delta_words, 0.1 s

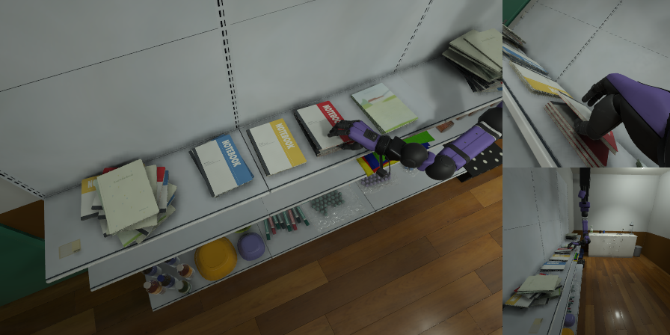R 255 761 539, -59 71 39, -59 -70 39, 36, tips 15 22 122, 21 73 123, 4 73 123, -13 74 120, -27 75 108. Base. Camera 815, -4 87 50, 100 5 0

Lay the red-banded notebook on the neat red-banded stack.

R right 9 near 20t500501500i500500500m501500500r500500500l500500500 B500500500
